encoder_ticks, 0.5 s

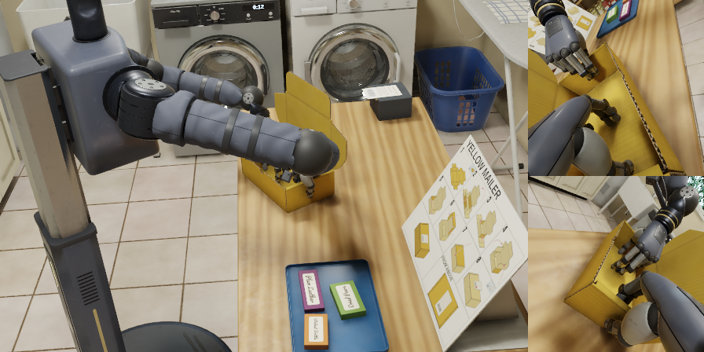R joints 72 43 -109 89 -62 24 107, 500 -115 42, 18 9 -98, 2 100 9, 4, tips 16 33 124, 23 52 123, 7 53 123, -10 44 55, -22 42 50. L joints 45 30 -68 81 -99 53 130, 492 53 17, 1 -1 -100, -7 100 -1, 59, tips 15 -9 124, 24 -84 125, 6 -83 125, -10 -40 65, -21 -39 59. Torso joints 756. Base. Camera -310 -1394 1084, 39 74 -55, 86 -51 -7
2863,2535,803,3066,1338,2320,3270,4,16,33,124,23,52,123,7,53,123,-10,44,55,-22,42,50,2556,2385,1270,2972,918,2654,3526,59,15,-9,124,24,-84,125,6,-83,125,-10,-40,65,-21,-39,59,756,0,0,2048

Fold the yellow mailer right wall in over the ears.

2826,2506,818,3004,1363,2345,3236,0,18,59,114,22,47,121,5,46,119,-10,43,57,-22,42,51,2545,2375,1273,2934,940,2649,3486,58,15,-10,124,24,-84,125,6,-83,125,-10,-40,64,-21,-39,59,753,0,0,2048
